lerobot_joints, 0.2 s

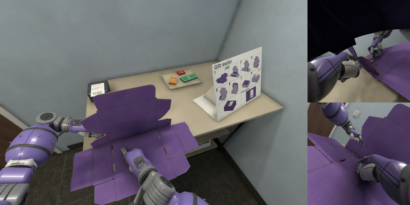R joints 19 16 -58 113 -19 -44 30, 325 117 805, 29 25 -92, 72 58 39, 0, tips 32 78 94, 31 112 120, 5 41 64, -10 38 59. L joints 34 35 4 65 105 -98 -99, 411 271 845, 7 -59 -80, -9 80 -60, 0, tips 33 -78 94, 28 -110 121, 5 -40 64, -10 -38 59. Torso joints 468. Base. Camera 149 7 1358, 70 6 -72, 9 -100 0
{"right_j1.pos": 19.2, "right_j2.pos": 15.6, "right_j3.pos": -57.9, "right_j4.pos": 113.4, "right_j5.pos": -19.3, "right_j6.pos": -43.6, "right_j7.pos": 30.4, "right_grip.pos": 0, "right_thumb_x.pos": 32.3, "right_thumb_y.pos": 77.9, "right_thumb_z.pos": 94.2, "right_index_x.pos": 30.7, "right_index_y.pos": 112.2, "right_index_z.pos": 120.0, "right_middle_x.pos": 5.5, "right_middle_y.pos": 40.6, "right_middle_z.pos": 63.7, "right_ring_x.pos": -9.9, "right_ring_y.pos": 37.8, "right_ring_z.pos": 59.1, "left_j1.pos": 33.9, "left_j2.pos": 34.6, "left_j3.pos": 4.4, "left_j4.pos": 65.3, "left_j5.pos": 105.1, "left_j6.pos": -98.3, "left_j7.pos": -98.7, "left_grip.pos": 0, "left_thumb_x.pos": 33.1, "left_thumb_y.pos": -78.4, "left_thumb_z.pos": 94.2, "left_index_x.pos": 27.8, "left_index_y.pos": -110.4, "left_index_z.pos": 121.5, "left_middle_x.pos": 5.4, "left_middle_y.pos": -40.3, "left_middle_z.pos": 63.8, "left_ring_x.pos": -9.9, "left_ring_y.pos": -37.6, "left_ring_z.pos": 58.8, "t1.pos": 468.3, "forward.pos": 0.0, "left.pos": 0.0, "turn_left.pos": 0.0}

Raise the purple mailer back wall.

{"right_j1.pos": 20.0, "right_j2.pos": 15.2, "right_j3.pos": -58.2, "right_j4.pos": 112.6, "right_j5.pos": -18.2, "right_j6.pos": -45.5, "right_j7.pos": 29.7, "right_grip.pos": 0, "right_thumb_x.pos": 32.3, "right_thumb_y.pos": 77.6, "right_thumb_z.pos": 94.5, "right_index_x.pos": 28.9, "right_index_y.pos": 99.2, "right_index_z.pos": 124.8, "right_middle_x.pos": 5.5, "right_middle_y.pos": 40.6, "right_middle_z.pos": 63.6, "right_ring_x.pos": -9.9, "right_ring_y.pos": 37.0, "right_ring_z.pos": 59.3, "left_j1.pos": 26.0, "left_j2.pos": 37.0, "left_j3.pos": 5.7, "left_j4.pos": 80.5, "left_j5.pos": 101.0, "left_j6.pos": -92.3, "left_j7.pos": -90.6, "left_grip.pos": 0, "left_thumb_x.pos": 32.8, "left_thumb_y.pos": -79.3, "left_thumb_z.pos": 94.5, "left_index_x.pos": 33.2, "left_index_y.pos": -114.9, "left_index_z.pos": 119.2, "left_middle_x.pos": 5.3, "left_middle_y.pos": -40.3, "left_middle_z.pos": 63.7, "left_ring_x.pos": -9.9, "left_ring_y.pos": -37.6, "left_ring_z.pos": 58.8, "t1.pos": 468.0, "forward.pos": -0.1, "left.pos": 0.0, "turn_left.pos": 0.0}
